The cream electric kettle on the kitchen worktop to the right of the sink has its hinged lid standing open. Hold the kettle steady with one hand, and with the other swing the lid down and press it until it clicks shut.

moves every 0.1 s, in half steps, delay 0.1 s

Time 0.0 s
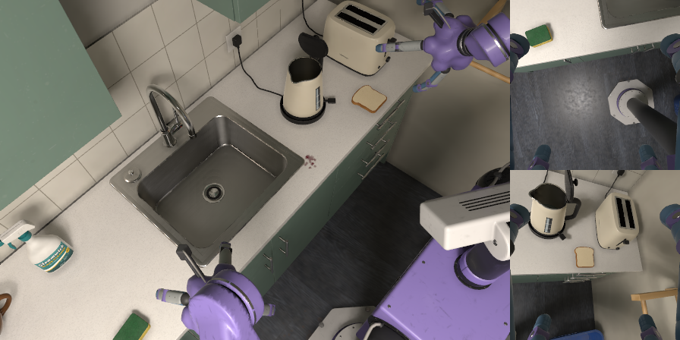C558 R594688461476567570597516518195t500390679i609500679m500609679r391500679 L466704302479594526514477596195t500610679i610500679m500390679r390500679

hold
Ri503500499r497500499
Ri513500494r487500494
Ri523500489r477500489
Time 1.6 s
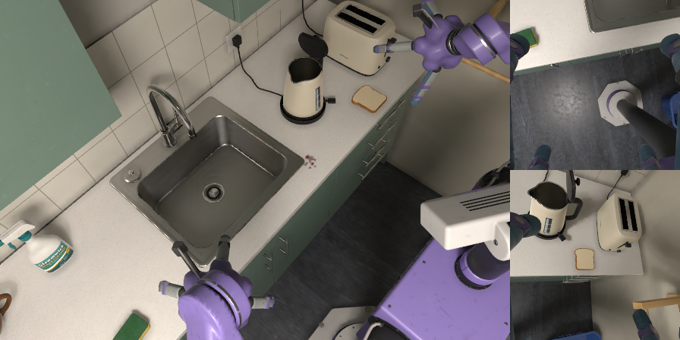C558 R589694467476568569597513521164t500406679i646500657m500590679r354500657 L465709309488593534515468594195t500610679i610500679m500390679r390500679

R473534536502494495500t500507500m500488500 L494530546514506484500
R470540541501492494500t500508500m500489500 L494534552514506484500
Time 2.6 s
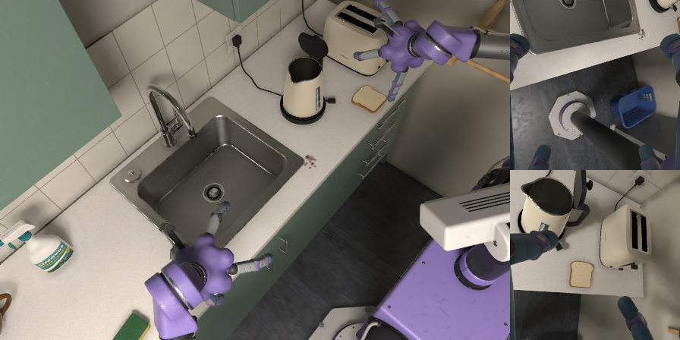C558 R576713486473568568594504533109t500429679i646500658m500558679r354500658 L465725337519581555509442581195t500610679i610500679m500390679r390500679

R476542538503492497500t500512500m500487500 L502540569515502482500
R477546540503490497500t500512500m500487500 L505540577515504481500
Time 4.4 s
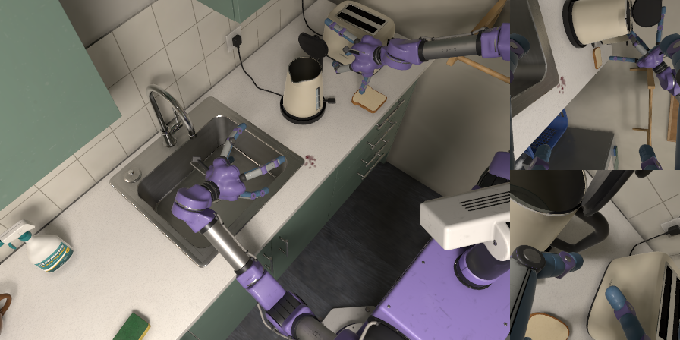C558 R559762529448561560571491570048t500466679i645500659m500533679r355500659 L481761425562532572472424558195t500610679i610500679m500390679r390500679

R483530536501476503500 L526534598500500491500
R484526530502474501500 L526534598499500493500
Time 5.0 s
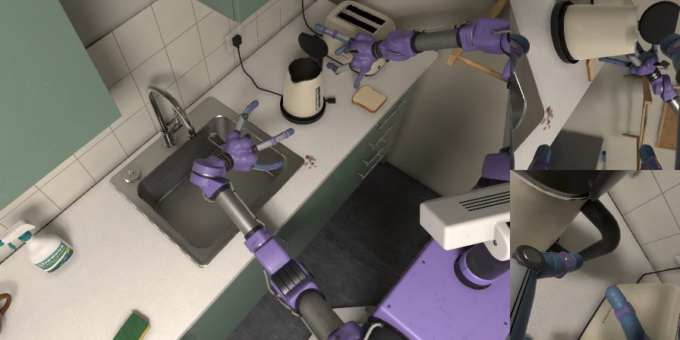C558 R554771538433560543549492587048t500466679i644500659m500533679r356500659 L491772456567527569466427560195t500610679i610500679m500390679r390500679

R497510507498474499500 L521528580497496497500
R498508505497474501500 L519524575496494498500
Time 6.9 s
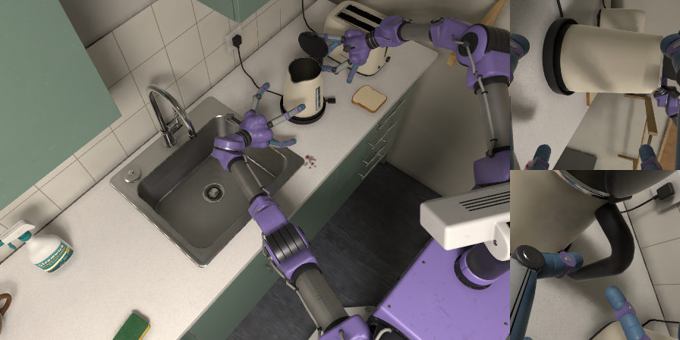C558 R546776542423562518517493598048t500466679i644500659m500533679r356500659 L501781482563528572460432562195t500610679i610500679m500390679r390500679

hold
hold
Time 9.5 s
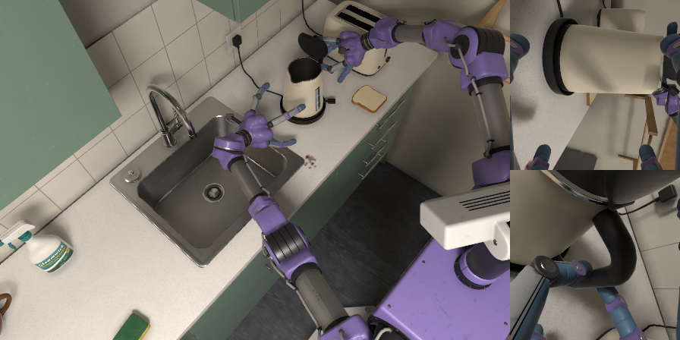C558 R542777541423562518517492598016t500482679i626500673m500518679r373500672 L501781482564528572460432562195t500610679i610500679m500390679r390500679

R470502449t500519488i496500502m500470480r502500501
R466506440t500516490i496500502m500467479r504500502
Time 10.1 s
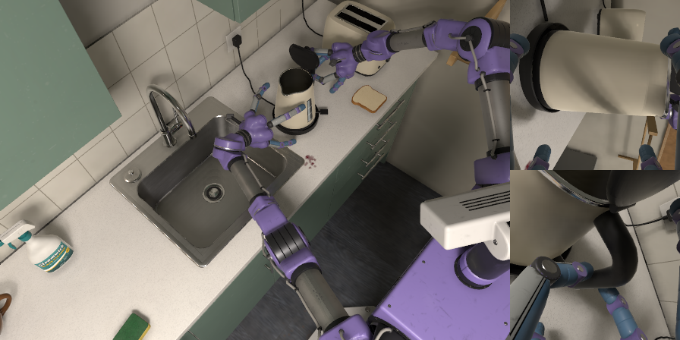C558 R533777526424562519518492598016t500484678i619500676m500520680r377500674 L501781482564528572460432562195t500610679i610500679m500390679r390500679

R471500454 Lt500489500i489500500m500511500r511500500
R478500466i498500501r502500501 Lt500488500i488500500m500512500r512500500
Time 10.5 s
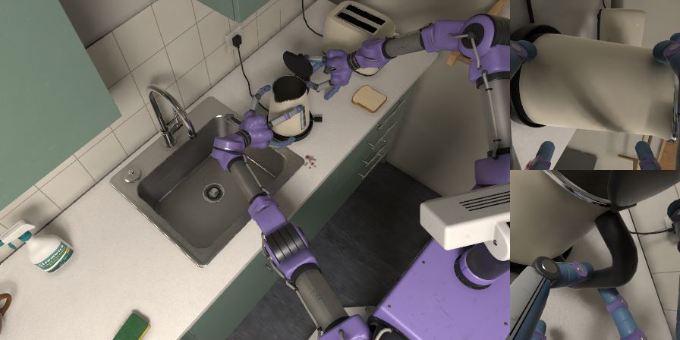C558 R529777519424562519518491598016t500484678i617500677m500520680r380500675 L501781482563528572460432562178t500599679i599500679m500401679r401500679

Lt500503500i498500500m500502500r502500500
Lt500500499
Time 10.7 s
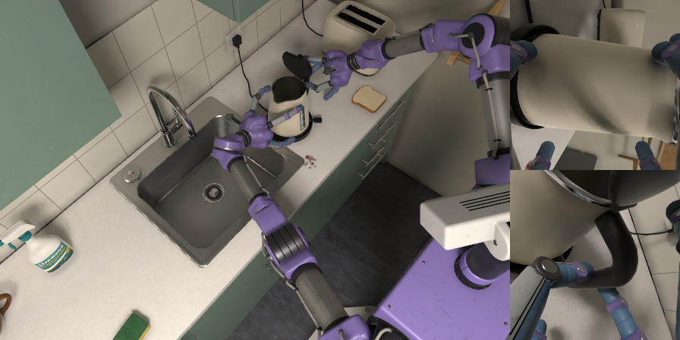C558 R529777519424562519518491598016t500484678i616500677m500520680r380500676 L501781482563528572460432562180t500600680i600500680m500400680r400500680

L500500500t500497499
Lt500495501i495500501m500505501r505500501
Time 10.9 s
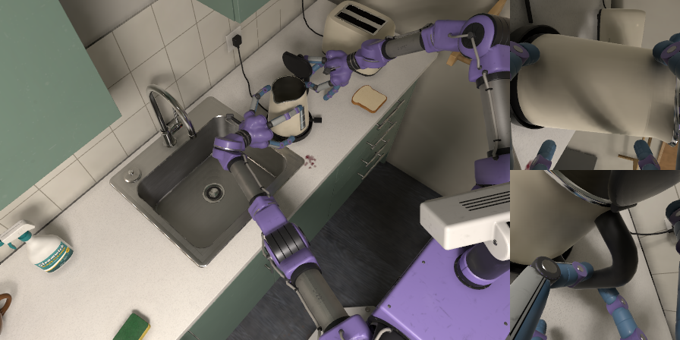C558 R529777519424562519518492598016t500484678i616500677m500520680r380500676 L501781482563528572460432562177t500600679i597500679m500403679r403500679

Lt500495500i496500499m500504499r504500499
hold
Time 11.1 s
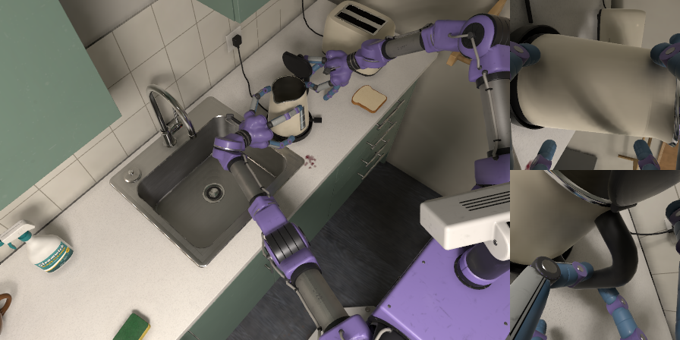C558 R529777519424562519518492598016t500484678i616500677m500520680r380500676 L501781482563528572460432562172t500597679i595500680m500405680r405500680

Lt500497499i497500499m500503499r503500499
Lt500498500i495500500m500505500r505500500
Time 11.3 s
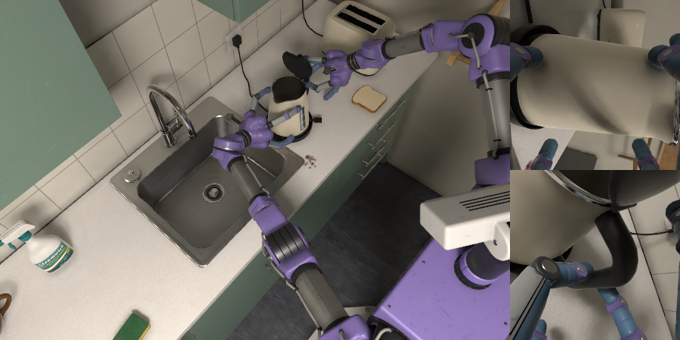C558 R529777519424562519518492598016t500484678i616500677m500520680r380500676 L501781482563528572460432562167t500594679i593500679m500407679r407500679

Lt500497500i494500500m500506500r506500500
Lt500496500i494500500m500506500r506500500
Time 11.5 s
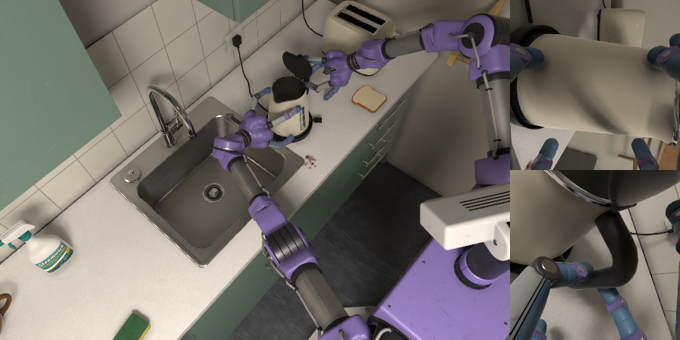C558 R529777519424562519518492598016t500484678i616500677m500520680r380500676 L501781482563528572460432562163t500593679i590500679m500410679r410500679

Rm502470481r501500500 Lt500501500i495500500m500505500r505500500
Li494500500m500506500r506500500
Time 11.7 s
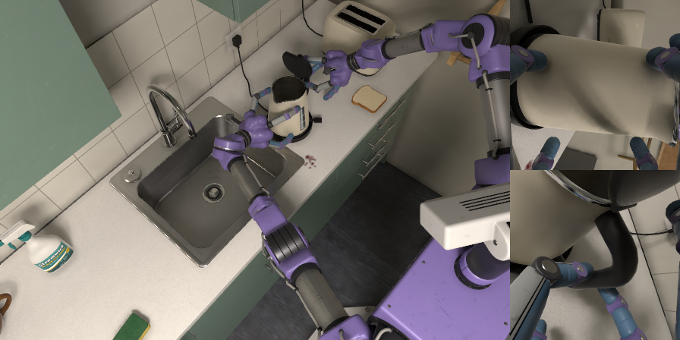C558 R529777519424562519518492598016t500484678i616500677m500520680r380500676 L501781482563528572460432562158t500591679i586500679m500414679r414500679

Lt500502500i494500500m500506500r506500500
Rr503500501 Li494500500m500506500r506500500
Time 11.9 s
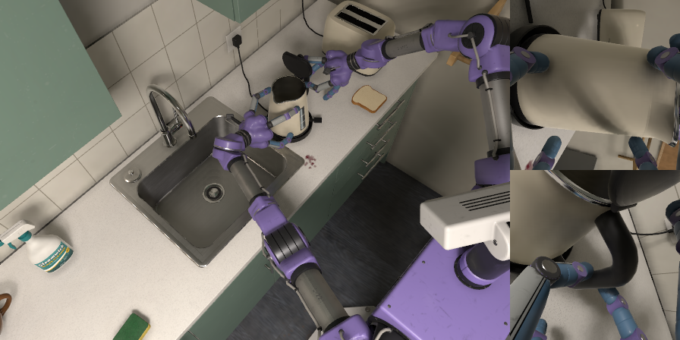C558 R529777519424562519518492598016t500484678i616500677m500520680r382500676 L501781482563528572460432562157t500593679i583500679m500417679r417500679

Li494500500m500506500r506500500
Li494500500m500506500r506500500
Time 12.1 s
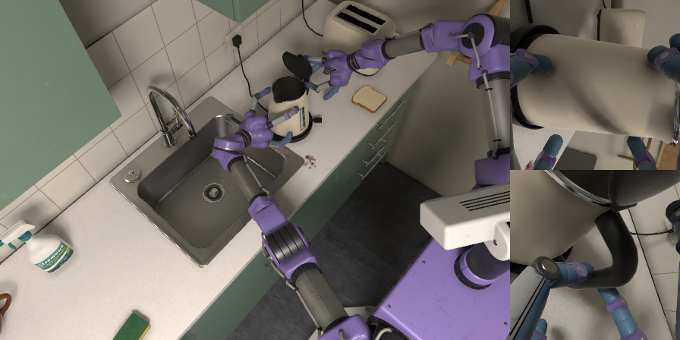C558 R529777519424562519518492598016t500484678i616500677m500520679r383500677 L501781482563528572460432562153t500594679i579500679m500421679r421500679

Li494500500m500506500r506500500
Li495500500m500505500r501500500
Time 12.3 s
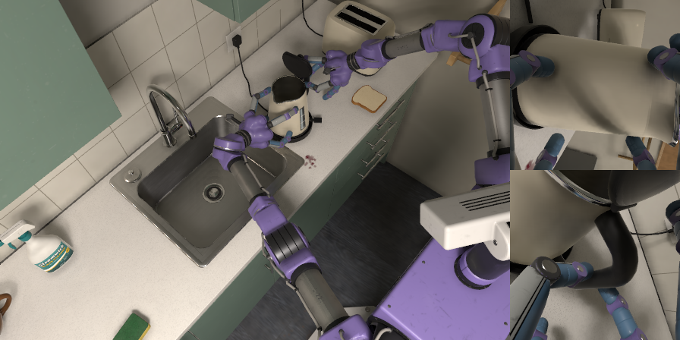C558 R529777519424562519518492598016t500484678i616500677m500520680r384500677 L501781482563528572460432562150t500594679i576500679m500424679r423500679

Li495500500m500505500
Li495500500m500505500
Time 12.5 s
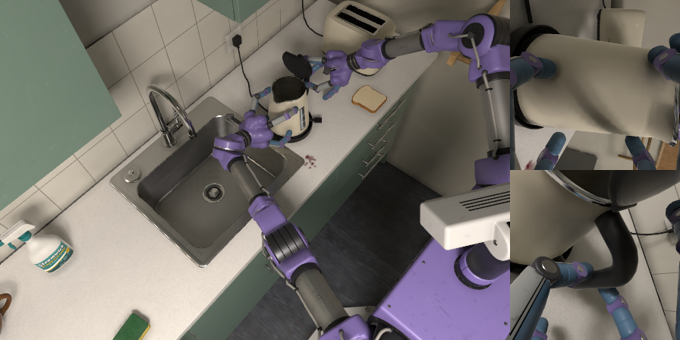C558 R529777519424562519518492598016t500484678i616500677m500520679r384500677 L501781482563528572460432562147t500594679i574500679m500427679r423500679

Li495500500m500505500
Li495500500m500505500
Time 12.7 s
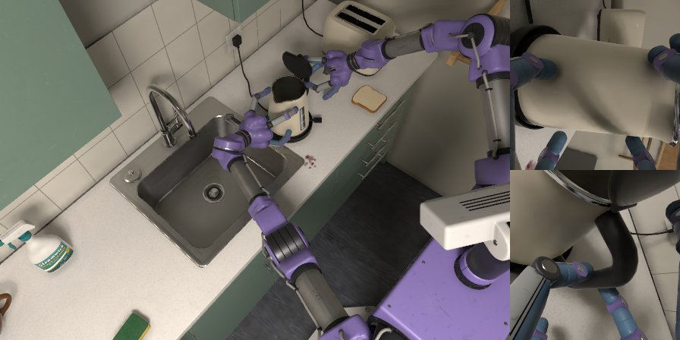C558 R529777519424562519518492598016t500484678i616500677m500520679r384500677 L501781482563528572460432562144t500594679i573500679m500430679r423500679

Li495500500m500505500
Li495500500m500505500
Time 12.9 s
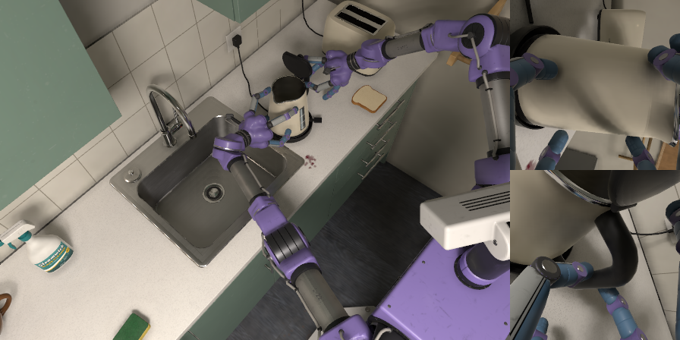C558 R529777519424562519518492598016t500484678i616500677m500520679r384500677 L501781482563528572460432562142t500594679i572500679m500432679r423500679

Li499500500m500505500
Lm500505500
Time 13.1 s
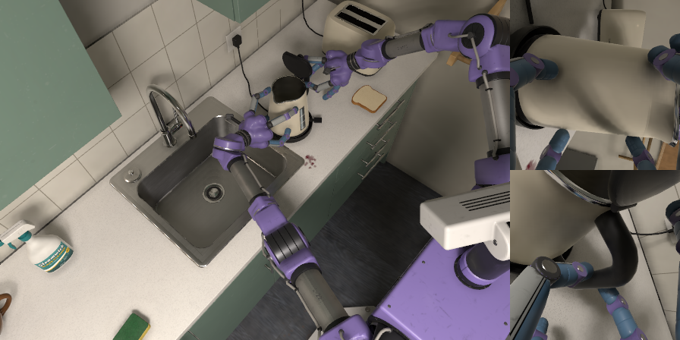C558 R529777519424562519518492598016t500484678i616500677m500520679r384500677 L500781482563528572460432562138t500594679i572500679m500436679r423500679

Lm500505500
Lm500505500
Lt500494500m500501500r502500500
Lt500487500i495499500m500504499r505500500
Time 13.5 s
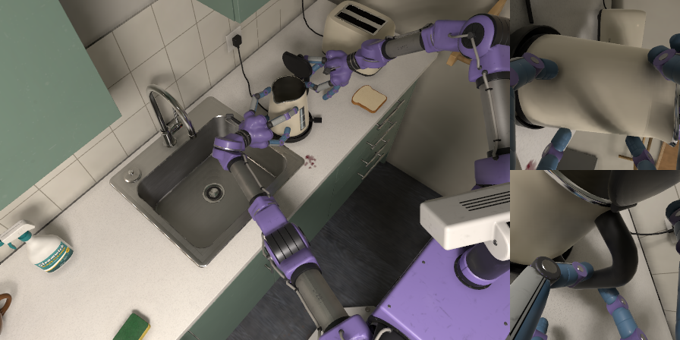C558 R529777519424562519518492598016t500484678i616500677m500520680r384500677 L501781482563529572460432562135t500594679i572501679m500439679r423500679

Rt500520487m502470482
Li494500500m500505499r506501500
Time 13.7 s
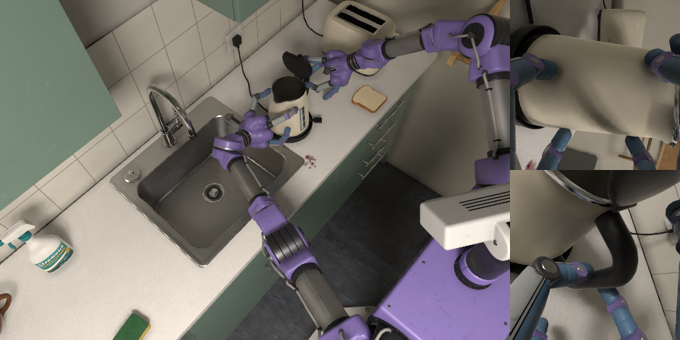C558 R529777519424562519518492598016t500484678i616500677m500520680r384500677 L500781482563528572460432562129t500588678i572500679m499439679r424499678

Li494500500m501505500
Lr505501500
Li496499500m502504500
hold
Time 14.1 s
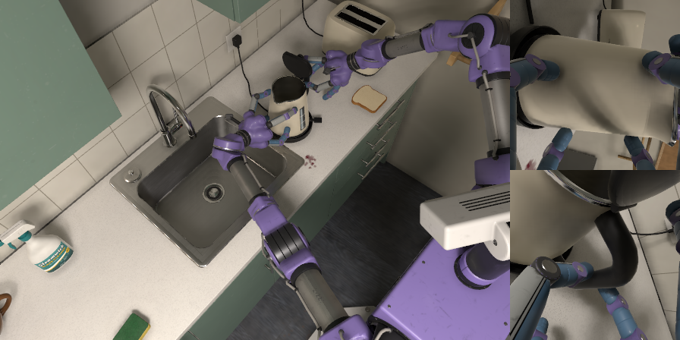C558 R529777519424562519518492598017t500484678i616500677m500520680r384500677 L500781482563528572460433562126t500586678i570500679m499440679r426499679

hold
Rt500511493m501483491
Rt500501499m500498499
Rt500498500m500502500
Rt500496500m500503500
Rt500490500i507500497m500507499r493500497 Li496498500
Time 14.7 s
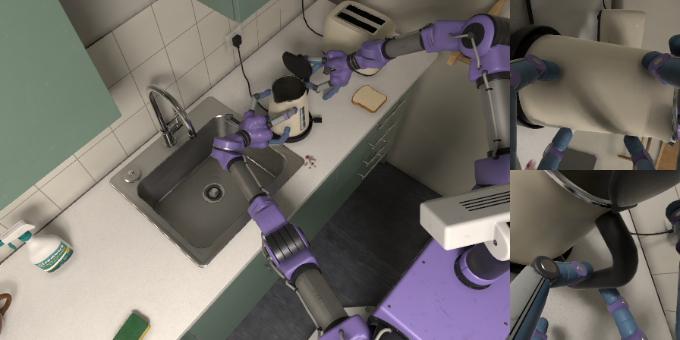C558 R528777519424562519518492598020t500483678i616500677m499522680r384500677 L500781482563528572460433562126t500586678i570500679m499440679r426499679

Rt500485501i517500491m501513498r483500491
Ri523500486m501514498r483500490
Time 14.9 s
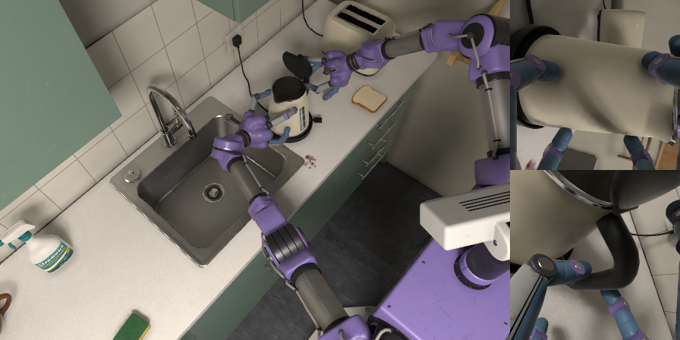C558 R528777518424562519517492598027t500479678i617500677m499525680r383500677 L500781482563528572460433562125t500586678i569500679m499440679r426499679

Ri520500487m500507500r484500489
Ri512500491m500501500r485500489
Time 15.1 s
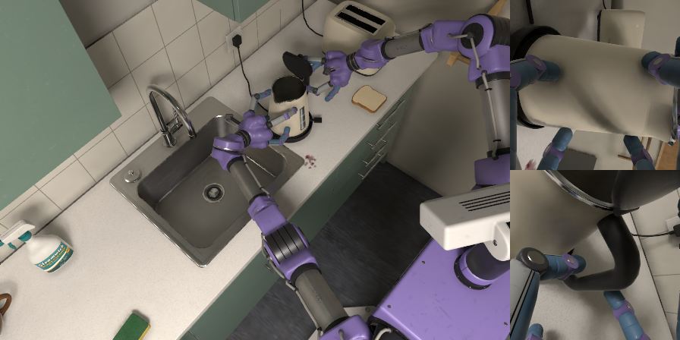C558 R528778518424562518517492598048t500468679i634500667m500535678r369500669 L500781482563528572460433562125t500585678i569500679m499440679r426499679

Rt500499500i508500493
R508496497499502502500m500498500r492500494 Lr503500500
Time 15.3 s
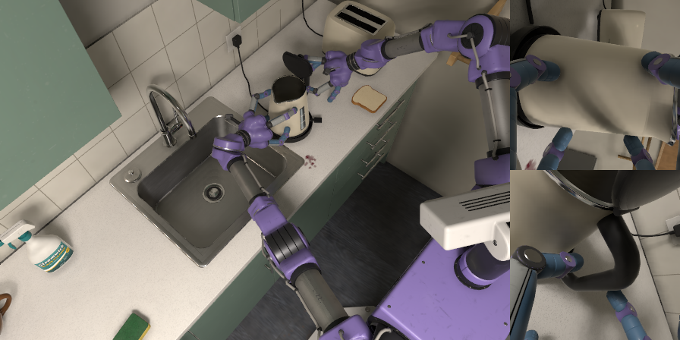C558 R528778518424562518517492598049t500467679i641500662m500535679r359500662 L500781482563528572460433562125t500585678i569500679m499440679r426499679

R526490492497506501500
R541482492497504501500i505500496
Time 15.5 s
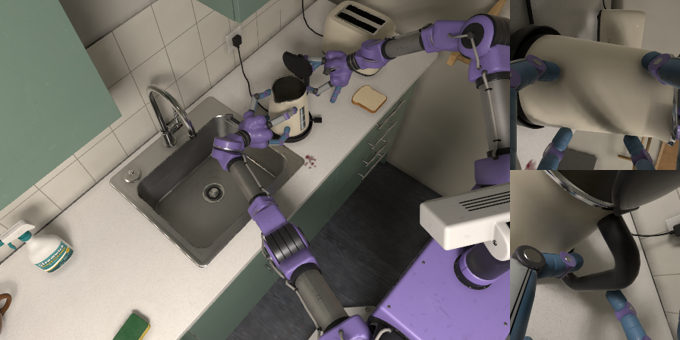C558 R529777518423562519518492598048t500466679i641500662m500534679r356500659 L500781482563528572460433562125t500585678i569500679m499440679r426498679

R550470501499490502500
R552468511503478499500i505500496
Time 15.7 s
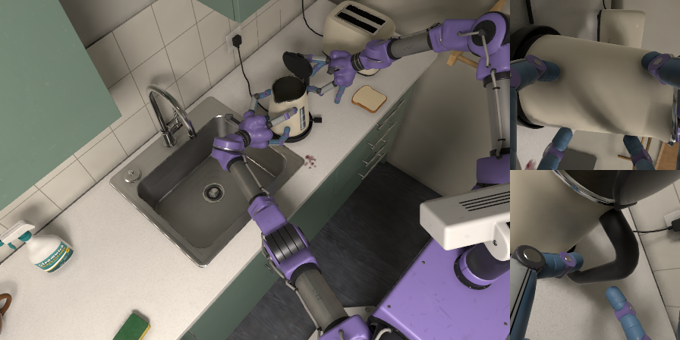C558 R534775517423561519519493598048t500466679i643500660m500534679r354500658 L500781482563528572460433562125t500585678i569500679m499440679r426498679

R554476516503470493500i502500498
R551480512502468486500
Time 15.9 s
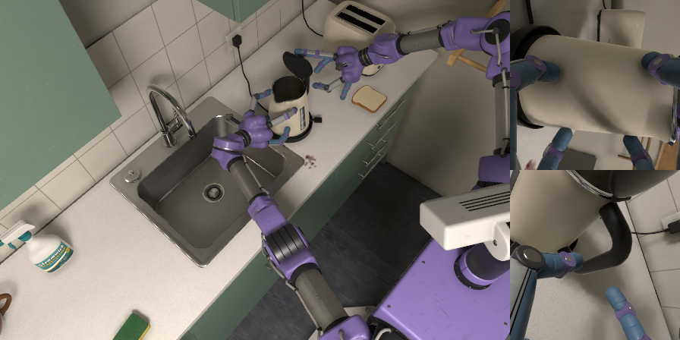C558 R538772518422561515512492599048t500466679i645500658m500534679r354500658 L500781482563528572460433562125t500585678i569500679m499440679r426498679

R552476502501470478500i501500499
R548472491500474476500 Lt500495501i498500500m501503500r502502501
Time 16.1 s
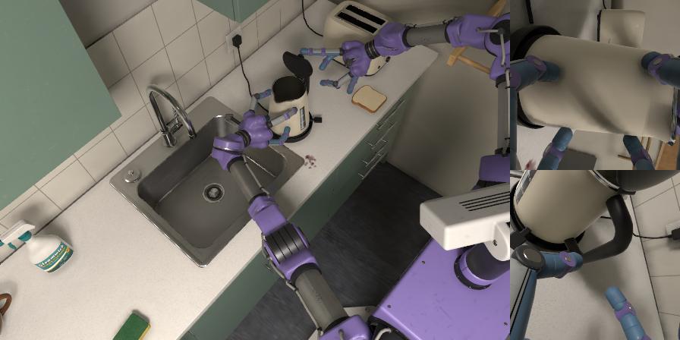C558 R545769519425566505498491600048t500466679i644500660m500534679r354500658 L500781482563528572460433562125t500585678i569500679m499440679r427498679

R539472487501482478500
R526480490501490483500
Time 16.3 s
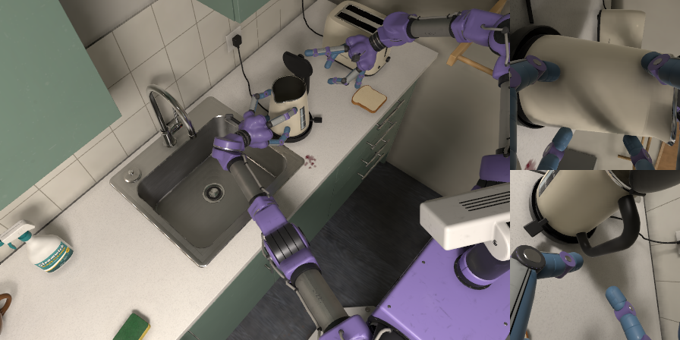C558 R549767517429570500490491599048t500466679i644500659m500534679r354500658 L500781482563528572460433562124t500585678i569500679m499441679r427498679

R513490495500494491500
hold
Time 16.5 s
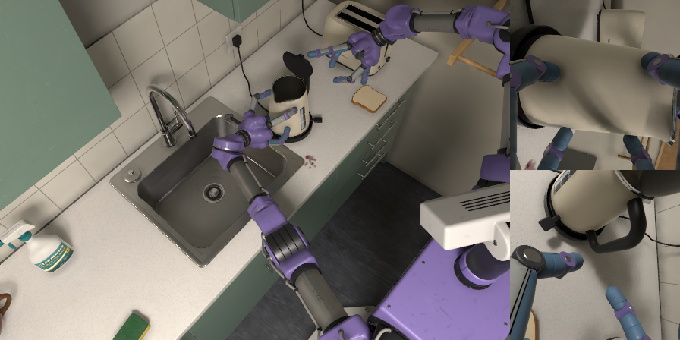C558 R553765516433575498486491599048t500466679i644500659m500534679r354500658 L500781482563528572460433562124t500585679i569500679m499441679r427498679

hold
hold
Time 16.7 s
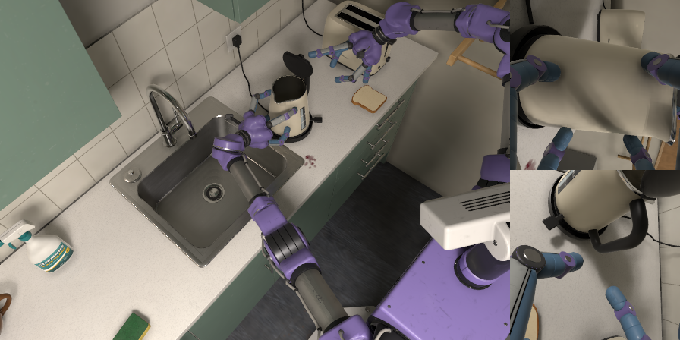C558 R553765516434575497485491598048t500466679i645500659m500534679r354500658 L500781482563528572460433562124t500584679i568500679m499441679r426498679

R490504484499500502500
R480508467498498504500
